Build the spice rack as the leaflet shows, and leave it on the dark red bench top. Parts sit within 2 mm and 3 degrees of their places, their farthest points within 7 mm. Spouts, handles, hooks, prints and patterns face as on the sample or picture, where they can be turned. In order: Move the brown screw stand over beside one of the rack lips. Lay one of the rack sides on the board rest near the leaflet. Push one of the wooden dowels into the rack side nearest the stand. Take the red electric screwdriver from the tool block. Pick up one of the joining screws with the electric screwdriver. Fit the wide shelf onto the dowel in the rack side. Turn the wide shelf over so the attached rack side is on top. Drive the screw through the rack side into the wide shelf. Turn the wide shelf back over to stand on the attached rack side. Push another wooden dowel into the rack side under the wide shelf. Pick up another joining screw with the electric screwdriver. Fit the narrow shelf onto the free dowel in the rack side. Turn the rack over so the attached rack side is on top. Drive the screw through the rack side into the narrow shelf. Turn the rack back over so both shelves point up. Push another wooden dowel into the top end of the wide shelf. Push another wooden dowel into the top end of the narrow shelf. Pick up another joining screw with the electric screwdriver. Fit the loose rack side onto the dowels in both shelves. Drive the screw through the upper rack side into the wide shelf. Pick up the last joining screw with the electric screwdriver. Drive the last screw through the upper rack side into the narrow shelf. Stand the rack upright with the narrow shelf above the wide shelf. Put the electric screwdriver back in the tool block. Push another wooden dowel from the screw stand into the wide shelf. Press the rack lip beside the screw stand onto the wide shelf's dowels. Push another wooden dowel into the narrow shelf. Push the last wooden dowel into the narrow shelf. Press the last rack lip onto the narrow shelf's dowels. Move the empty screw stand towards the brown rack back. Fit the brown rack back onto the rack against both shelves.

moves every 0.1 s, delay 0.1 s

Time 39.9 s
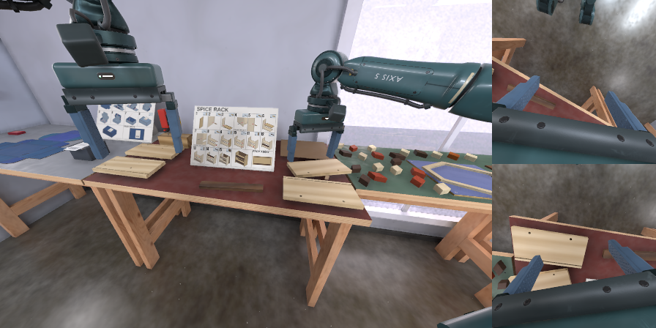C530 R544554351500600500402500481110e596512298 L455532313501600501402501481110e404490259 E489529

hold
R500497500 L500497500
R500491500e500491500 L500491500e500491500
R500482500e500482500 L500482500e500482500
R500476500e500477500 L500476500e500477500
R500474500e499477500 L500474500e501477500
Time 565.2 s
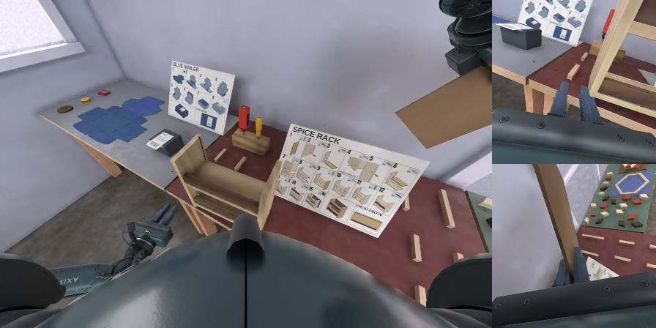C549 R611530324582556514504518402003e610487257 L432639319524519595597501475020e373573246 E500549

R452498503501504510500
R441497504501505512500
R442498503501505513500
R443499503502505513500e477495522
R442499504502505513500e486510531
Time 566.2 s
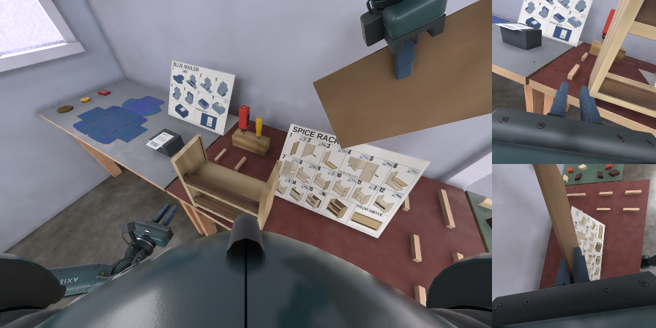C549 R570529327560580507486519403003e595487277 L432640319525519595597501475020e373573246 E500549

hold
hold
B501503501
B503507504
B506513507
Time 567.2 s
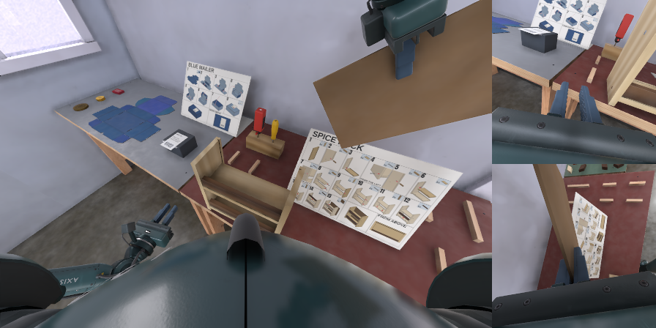C549 R570529327560580507486519403003e597487275 L432639319524519595597501475020e375573246 E500549

B515535517
B516536518
B515536518
B515536518
B514534517
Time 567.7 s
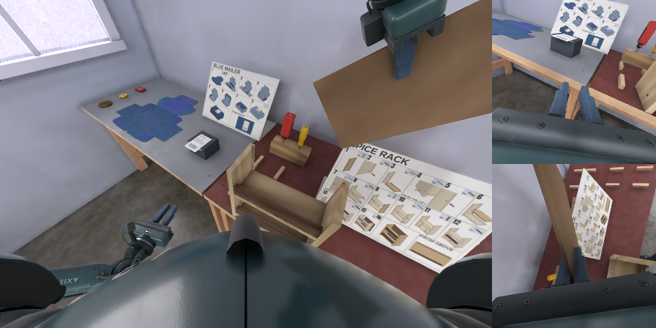C549 R570529327560580507486519403003e598487275 L432640318525519595597501475020e375573246 E500549

B513531516
B512528514
B510524511
B508519509
B506514507
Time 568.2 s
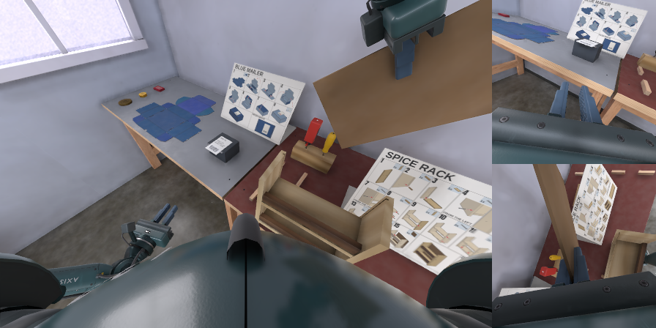C549 R570529327560579507486519403003e597487276 L432640318525519595597501475020e375573246 E500549

B504508505
hold
hold
hold
hold
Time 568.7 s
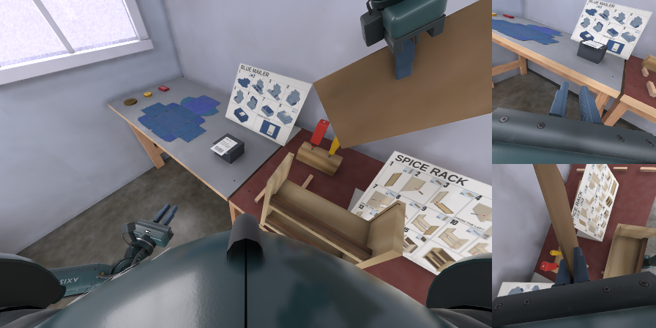C549 R570529327560580507486519403003e595487277 L432639319525519595597501475020e373573246 E500549

hold
E497499
E479494
E449486
E418478
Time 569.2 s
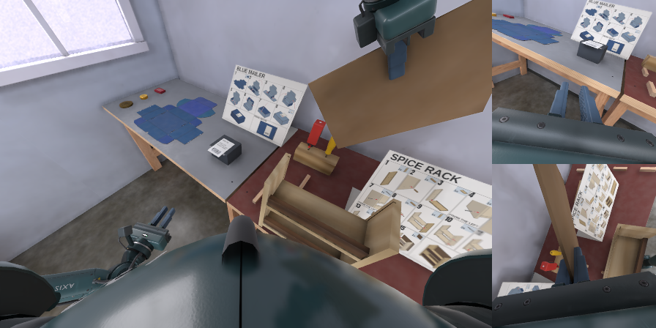C548 R565529330560580510490519402003e593487281 L428640315520519596598501479020e373573240 E498548

E400473
E401473
E424479
hold
hold
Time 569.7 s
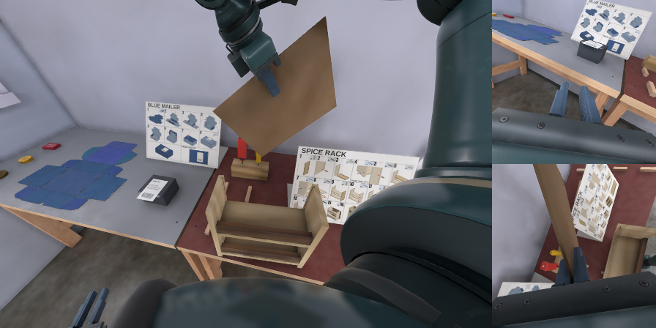C541 R513532347549580536535519408003e560490316 L397643273475519595597501525020e381576181 E471541

hold
hold
hold
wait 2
R500500497499502503500
R500500493497504506500
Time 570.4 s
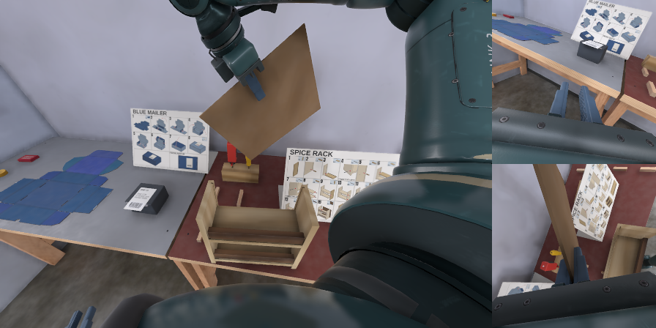C540 R508532348548580538539519410003e556490318 L395643269471519594596501529020e383576176 E469540

R500501488495507510500
R500501485494509514500
R499501483493510516500
R499501483492510516500
R499500483492510516500
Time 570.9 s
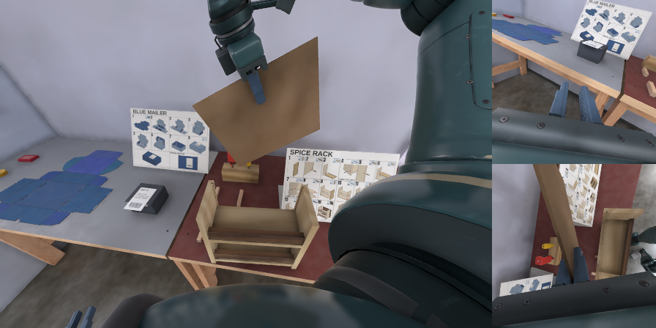C540 R508533340531592522520516403003e565492318 L395643269471519594596501529020e383576176 E469540

R498500483492510516500
R498500483492510516500
R498500484492510516500e523514500
R499501486494509514500
R499504490495507510500
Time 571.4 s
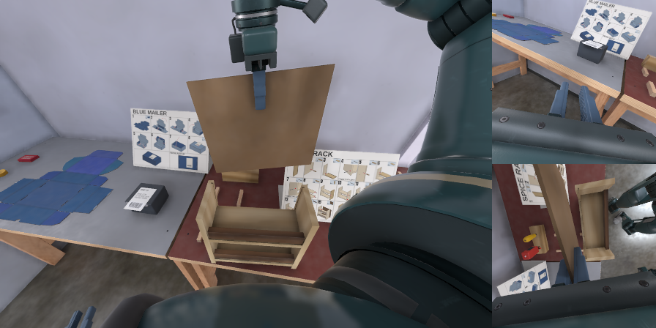C540 R507533331504600504499504400003e577498317 L395643269471519594596501529020e383576176 E469540

R499507493497504506500
R499511497498501503500
R500511500
R501508500
R500504500
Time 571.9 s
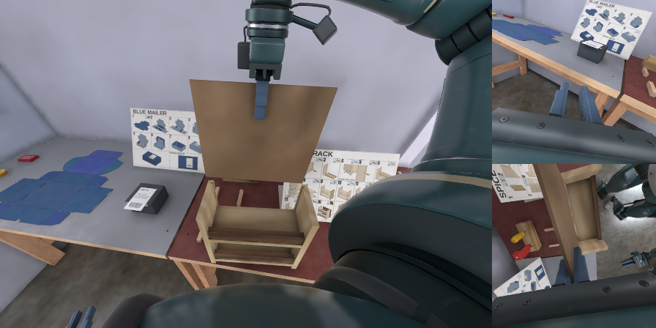C540 R507538329496600500494500400003e581502318 L395643269471519594596501529020e383576176 E469540

R500501500
hold
R500500500
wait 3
R501503500
R502507500
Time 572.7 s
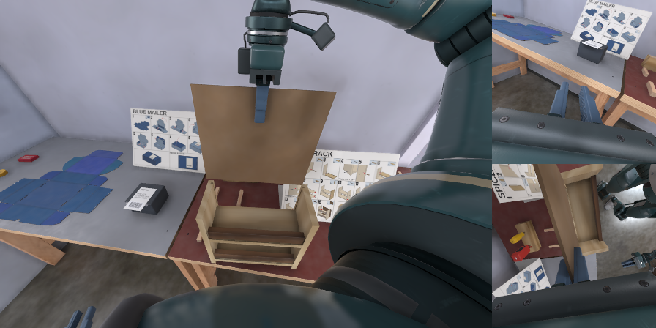C540 R507539329496600500494500400003e581502318 L395643269471519594596501529020e383576176 E469540

R502510500
R502509500
R503505500
R504501500
R503500501
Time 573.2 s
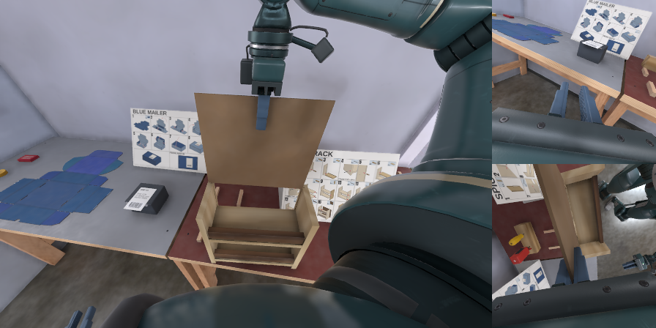C540 R508543329495600500494500400003e583504318 L395643269471519594596501529020e383576176 E469540

R502500502
R502500504
hold
R501499500
R502499497
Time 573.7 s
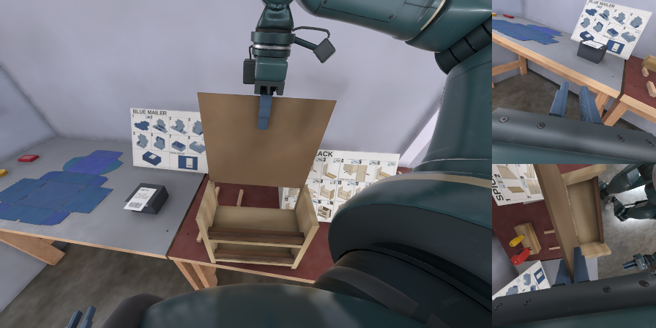C540 R509543330495600499493499400003e583504318 L395643269471519594596501529020e383576176 E469540

R503499497
R503500499
R503500500
hold
R501500500
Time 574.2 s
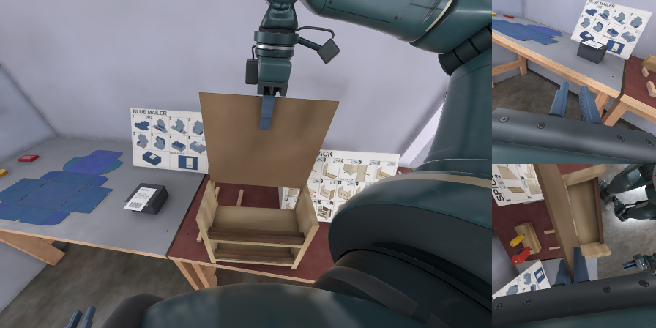C540 R510543329495600500494500400003e585505317 L395643269471519594596501529020e383576176 E469540

hold
R501500500500500498500
R501501500
R500502500500500497500
R500503500500500496500
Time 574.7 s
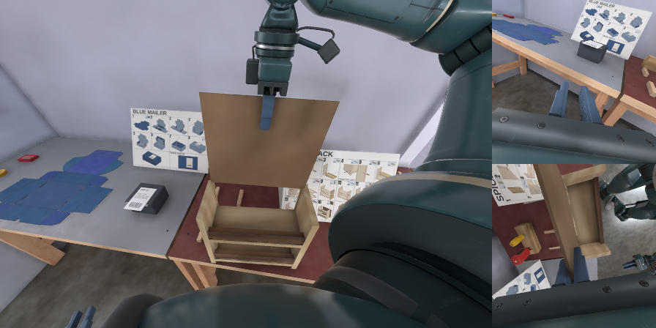C540 R510543330495600500494500400003e585505317 L395643269471519594596501529020e383576176 E469540

R500502501500500496500
R501502501500501497500
R501501502
R501500500
R501500499500499497500
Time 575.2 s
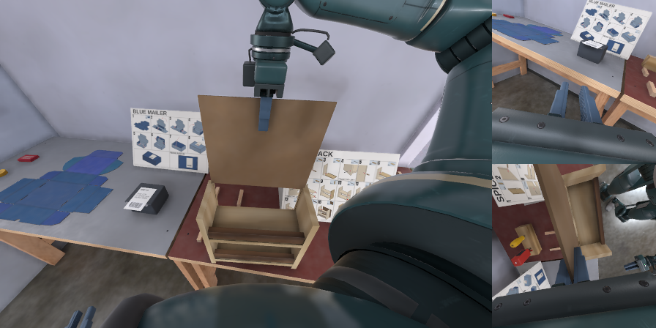C540 R509544330497600500493500400003e583504318 L395643269471519594596501529020e383576176 E469540

R501500497500498497500
hold
R500501499
R499502501500501496500
hold
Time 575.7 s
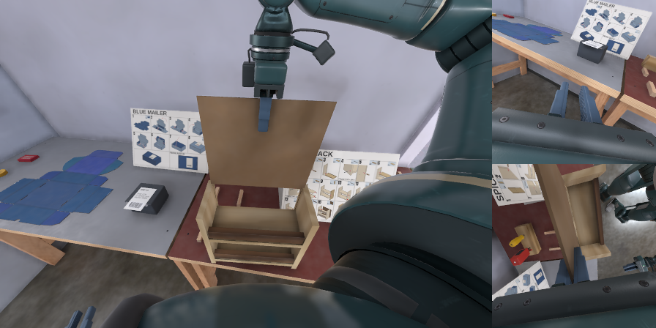C540 R509544329497600500494500400003e583504318 L395643269471519594596501529020e383576176 E469540

hold
hold
R502501501500501498500
R504500501500501500500
R505499501
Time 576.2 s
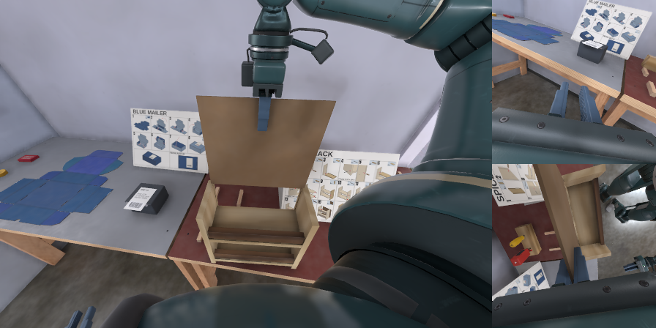C540 R509544330497600500493500400003e583504318 L395643269471519594596501529020e383576176 E469540

R504499500e501504502
R502500500500500497500e497501503
R500502500
R500501499500499497500
R501501498500498497500
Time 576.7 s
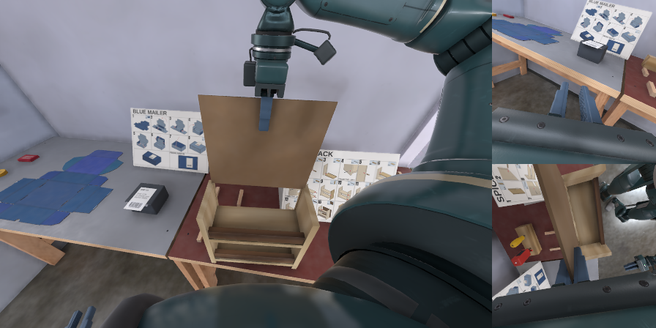C540 R509544330497600500493500400003e583505318 L395643269471519594596501529020e383576176 E469540

hold
R502500502500501497500
R502500503500502497500
R501501503500502497500
R500501501
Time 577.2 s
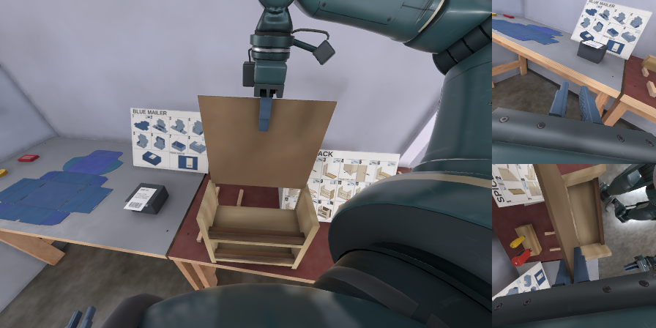C540 R509544330497600500493500400003e583505318 L395643269471519594596501529020e383576176 E469540

R499501499500500497500
R499501499
R500500499500499498500
hold
hold
R501502500
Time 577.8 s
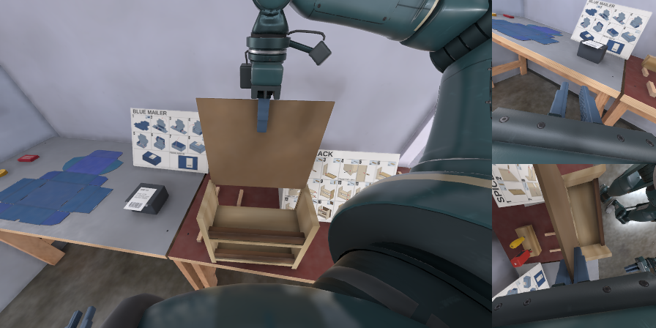C540 R508545330499600500493500400003e582504319 L395643269471519594596501529020e383576176 E469540

R500504500
R500507500500500499500
R500510500
R500514500
R500518500
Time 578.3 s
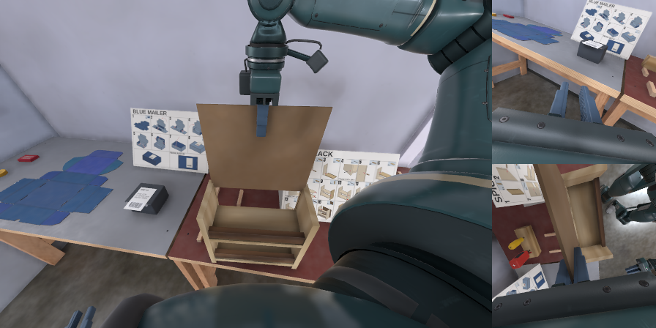C540 R508548330499600500493500400003e582504319 L395643269471519594596501529020e383576176 E469540

R500523500
R501528500
R501532500
R500534500500500500500e502514507
R500534500
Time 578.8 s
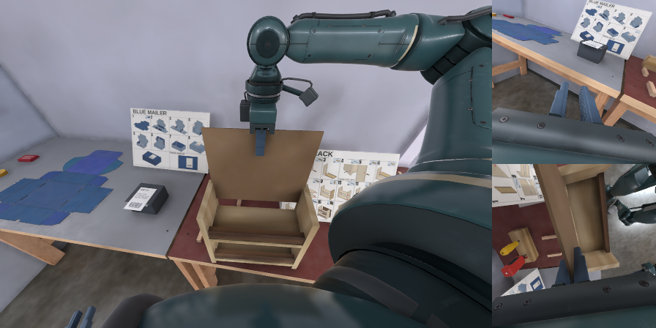C540 R508562330499600500493500400003e583508321 L395643269471519594596501529020e383576176 E469540

R500533500
R501533500
R500533500
R500534500e497504504
R500534500e495502504
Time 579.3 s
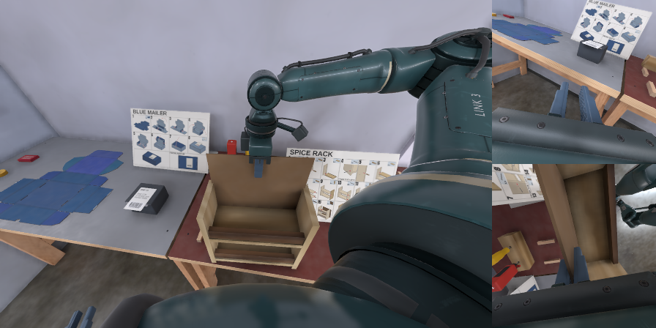C540 R508583330499600500493500400003e582515325 L395643269471519594596501529020e383576176 E469540

R500533500e494503505
R500533500e491499505
R500531500e490498505
R500527500e490499505
R500521500e491498504
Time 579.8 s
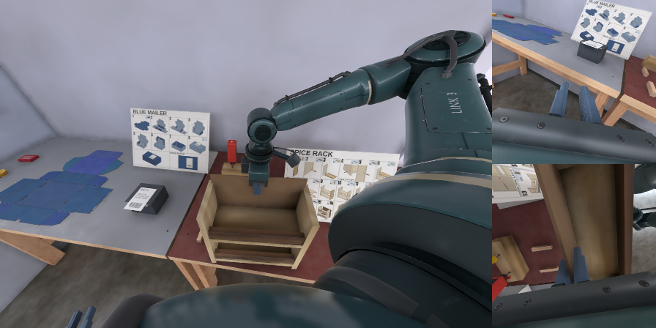C540 R508598330499600500493500400003e578515327 L395643269471519594596501529020e383576176 E469540

R500515500e492495502
R500510500
R500508500
R500508500
R500507500
